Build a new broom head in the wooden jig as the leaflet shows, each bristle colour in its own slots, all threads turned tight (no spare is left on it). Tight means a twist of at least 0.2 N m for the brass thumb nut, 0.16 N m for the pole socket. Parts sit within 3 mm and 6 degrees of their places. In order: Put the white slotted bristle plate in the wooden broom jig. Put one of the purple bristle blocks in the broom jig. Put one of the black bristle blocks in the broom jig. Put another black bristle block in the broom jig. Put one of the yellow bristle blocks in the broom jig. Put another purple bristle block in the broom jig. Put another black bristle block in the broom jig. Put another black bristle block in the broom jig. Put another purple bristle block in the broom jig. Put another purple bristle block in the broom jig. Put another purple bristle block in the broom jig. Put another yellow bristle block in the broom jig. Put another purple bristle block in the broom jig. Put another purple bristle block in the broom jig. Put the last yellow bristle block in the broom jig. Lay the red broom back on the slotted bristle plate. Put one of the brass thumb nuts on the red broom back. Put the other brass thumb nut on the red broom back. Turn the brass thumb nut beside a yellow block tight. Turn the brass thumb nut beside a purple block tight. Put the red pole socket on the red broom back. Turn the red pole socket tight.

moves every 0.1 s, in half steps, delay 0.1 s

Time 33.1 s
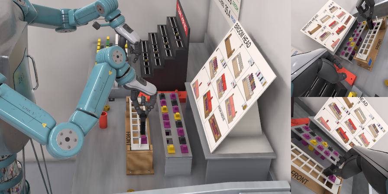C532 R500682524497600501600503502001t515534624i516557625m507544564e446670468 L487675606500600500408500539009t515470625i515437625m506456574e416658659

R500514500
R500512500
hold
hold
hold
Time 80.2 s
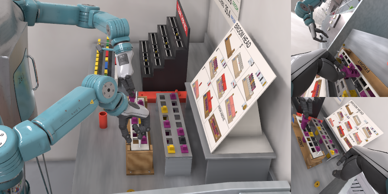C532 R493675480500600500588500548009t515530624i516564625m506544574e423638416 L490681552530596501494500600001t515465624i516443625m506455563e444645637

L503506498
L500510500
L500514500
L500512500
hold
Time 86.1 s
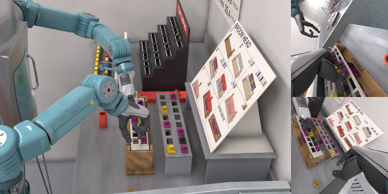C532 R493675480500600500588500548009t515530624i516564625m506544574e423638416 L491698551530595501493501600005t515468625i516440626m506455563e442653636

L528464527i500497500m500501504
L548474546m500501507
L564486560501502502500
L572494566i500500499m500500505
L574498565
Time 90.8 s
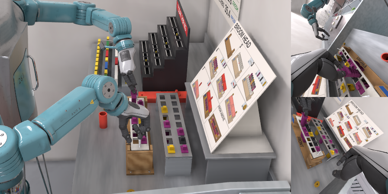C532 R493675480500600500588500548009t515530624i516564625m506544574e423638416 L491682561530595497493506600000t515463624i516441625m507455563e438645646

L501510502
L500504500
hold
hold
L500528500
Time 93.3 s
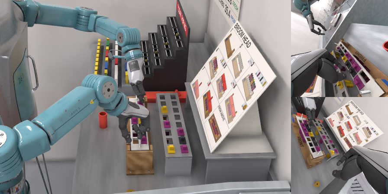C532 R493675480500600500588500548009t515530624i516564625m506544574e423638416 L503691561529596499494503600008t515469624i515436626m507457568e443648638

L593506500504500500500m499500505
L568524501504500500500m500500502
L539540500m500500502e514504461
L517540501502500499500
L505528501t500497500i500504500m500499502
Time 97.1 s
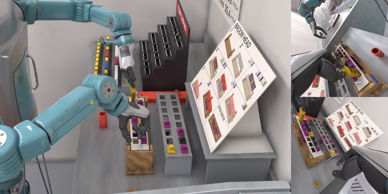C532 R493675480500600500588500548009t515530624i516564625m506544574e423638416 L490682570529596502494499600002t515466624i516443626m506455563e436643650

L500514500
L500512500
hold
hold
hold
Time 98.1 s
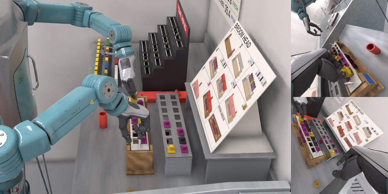C532 R493675480500600500588500548009t515530624i516564625m506544574e423638416 L490696570529596502494500600002t515466624i516443626m506455563e434648649

hold
L498504501
L500504500500500500500
hold
hold
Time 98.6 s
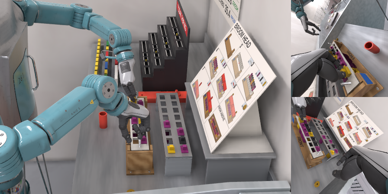C532 R493675480500600500588500548009t515530624i516564625m506544574e423638416 L490697570530595502494500600002t515466624i516443626m506455563e434649649

L500494500
L500486500
L500488500
L502494499
L502500499
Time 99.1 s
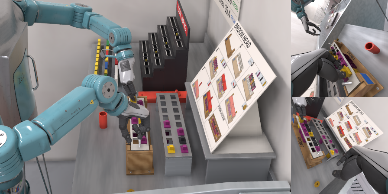C532 R493675480500600500588500548009t515530624i516564625m506544574e423638416 L490695570530595502494500600002t515466624i516443626m506455563e434648650

L502504499
L500510500
L500510500
L500508500
hold
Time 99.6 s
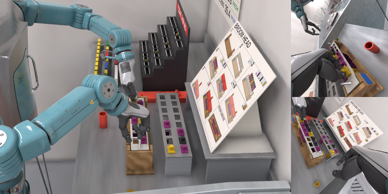C532 R493675480500600500588500548009t515530624i516564625m506544574e423638416 L491697570530595502494500600002t515466624i516443626m506455563e434649649

hold
hold
R505504513499492498500 L500508500
R513508530498484497500 L500514500t501493498i501506498
R522514548497476495500 L501514502t500498500i500502500
R528518562496468493500 Lt500501500i500499500
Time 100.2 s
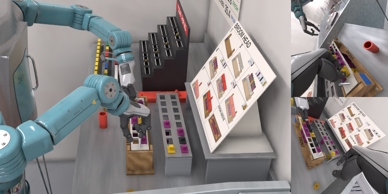C532 R495676484502600499584499554009t515530624i516564625m506544574e427640419 L491699570530595502494500600002t515466624i516443626m506455563e434650649

R531520570495464491500 L500500500t500501500i500499500
R532520572496462489500 L500496500t500502500i500498500
R532520572496462489500e547512547 L500484500t500502500i499498500
R532518572496462489500 L500474500500498500500t500504500i499496500
R532520572495462491500 L501466502499488503500t500503500i499495500m500500502
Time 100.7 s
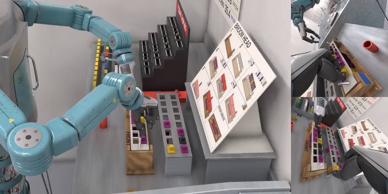C532 R504682503511599497561496579009t515530624i516564625m506544574e440645431 L491697570530595502494500600006t515468624i516440626m506455563e434649649

R532520572495462491500 L500464504496478505500t501501500m500502507
R532520572496462489500 L499460510494470506500m500501505
R529520571496464489500 L499458517493466509500m500501507
R529522571494464490500 L499460529493464509500m500499504
R531524570494462490500 L498466539493464509500i500501499
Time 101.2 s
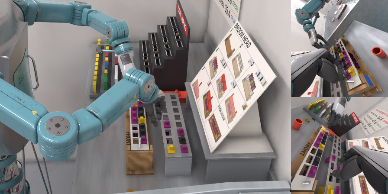C532 R512686520520598497533496594009t515530624i516564625m506544574e449647445 L490688572525597504473503596009t515470624i515436626m507456569e433646652

R531528568497462490500 L498474543493464509500m500500502
R527534561497464490500 L497480546495464510500m500500502
R519540543497470490500 L497484549495464510500
R511540526496476493500 L495484550493464509500m500500502e472482526
R506534510 L495486550493464509500
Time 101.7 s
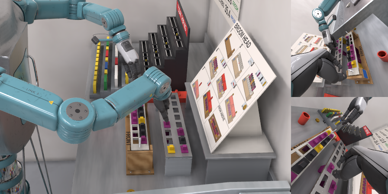C532 R519695537528596501501499600009t515530624i516564625m506544574e456650464 L489682583515599505443504582009t516470624i515436625m507456573e427642658

R502526503499496498500t500503500i500499500 L497484549493464509500
R500516500t500505500i500497500 L498486550493464509500
R500508500 L498484550495464508500
Rt500505500i500496500 L497486549495464508500
Rt500504500i500496500 L497486546495466508500
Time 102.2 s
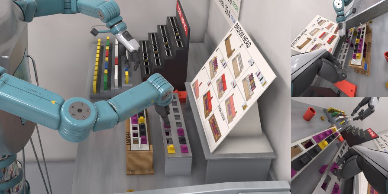C532 R520701538529596501495500600004t515534624i516561625m506544575e456652468 L488677598505600503417503555009t516470624i515436625m507456574e418638665

Rt500504500i500496500 L497488537495472508500
Rt500501499i500499499 L497492525497480507500
Rt501505498i501495498m500500498 L498496513
Rt501508497i501493497m500500497 L500498504500498500500
Ri501494498
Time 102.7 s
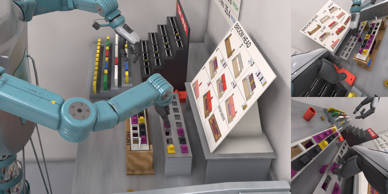C532 R520701538529596501495500600001t515536624i516559625m506544574e456652468 L487675605500600500408500539009t516470624i515436625m507456574e415637667

Rm500500497
R500494500m500500497
R500472500m500500497
R500444500m500500497
R500416500e512458488
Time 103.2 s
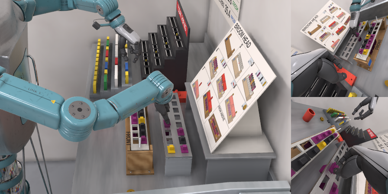C532 R520695538529596501495500600000t515536624i516559625m506544569e457650467 L487675605500600500408500539009t516470624i515436625m507456574e415637667

R495400499m500500497e512450486
R473412493e504460467
R446434488m500500497
R424464482500502500500
R410486479m500500497
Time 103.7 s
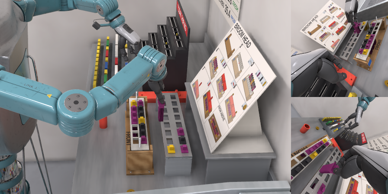C532 R510675536530595501496500600000t515536624i516559625m506544565e456642456 L487675605500600500408500539009t516470624i515436625m507456574e415637667

R405504478
R412512481
R436528487501502502500
R463538492
R485530498
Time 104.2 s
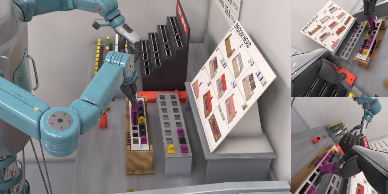C532 R491679532530595501497500600000t515536624i516559625m506544563e450645445 L487675605500600500408500539009t516470624i515436625m507456574e415637667

R495512499
hold
hold
hold
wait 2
R509502507
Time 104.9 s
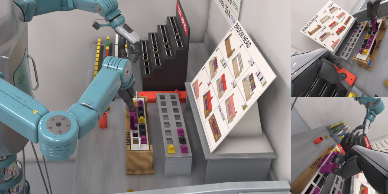C532 R490681531530596501497500600000t515536624i516559625m506544563e449647443 L487675605500600500408500539009t516470624i515436625m507456574e415637667

R514504512
R512504509
R505506504
R500510500
R499514498
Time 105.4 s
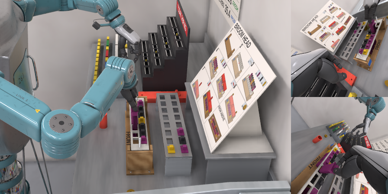C532 R492683533529596501497500600000t515536624i516559625m506544563e450647446 L487675605500600500408500539009t516470624i515436625m507456574e415637667

R500510500
hold
hold
hold
R500530500
R500558500e493518500
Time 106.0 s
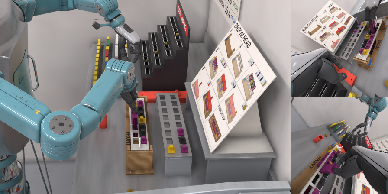C532 R492685533530595501497500600000t515536624i516559625m506544563e449649446 L487675605500600500408500539009t516470624i515436625m507456574e415637667

R499566498
R501554497
R500534500
hold
hold
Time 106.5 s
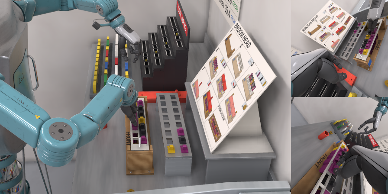C532 R492698533529596501497500600000t515536624i516559625m506544563e447653446 L487675605500600500408500539009t516470624i515436625m507456574e415637667

hold
hold
R500506500
R500514500t501505499i501495499
R500514500t500502500i500498500
Rt500499500i500501500
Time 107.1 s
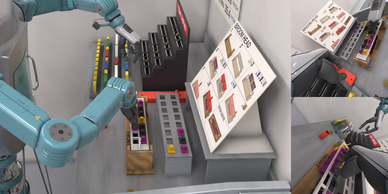C532 R492700533530596501497500600001t515536624i516560625m506544563e447655446 L487675605500600500408500539009t516470624i515436625m507456574e415637667

Rt500499500
R498498501t500498500i500502500
R500486500t500498500i500502500
R502474499
R517464497t500497500m500500502
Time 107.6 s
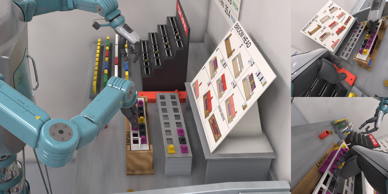C532 R492697533530596501497500600005t515533624i516562625m506544563e447653446 L487675605500600500408500539009t516470624i515436625m507456574e415637667

R538462493t500497500m500500504
R565472491498498501500i499501500m500497506
R587486490t500498500m500499507
R598494488m500500504
R599498487m500501504
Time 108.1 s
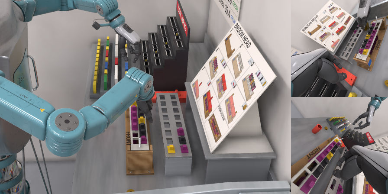C532 R508691531529596501496500600007t515530624i515564625m506542570e451650451 L487675605500600500408500539009t516470624i515436625m507456574e415637667

R598502485501498497500m500501503
R592510487
R568526489m500500502
R541538494
R519538496m500500501
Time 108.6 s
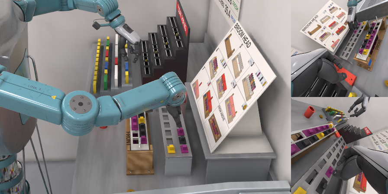C532 R530696528529596502495500600008t515530624i515564625m506543574e458647470 L487675605500600500408500539009t516470624i515436625m507456574e415637667

R506528499t500502500i500498500
R502516499500500500500t500505500i500496500
R500508500
Rt500504500i500495500
Rt500504500i500495500
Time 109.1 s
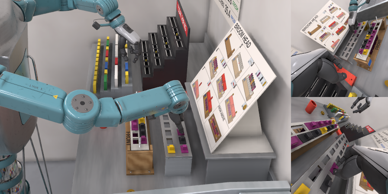C532 R531700528529596502495499600002t515534624i516560625m506543574e458649472 L487675605500600500408500539009t516470624i515436625m507456574e415637667

Rt501499500i501495500
Rt501503499i501498499
R500496500t501507498i501494498m500500498
R500474500t501510497i501494497m500500497
R500446500i501493498
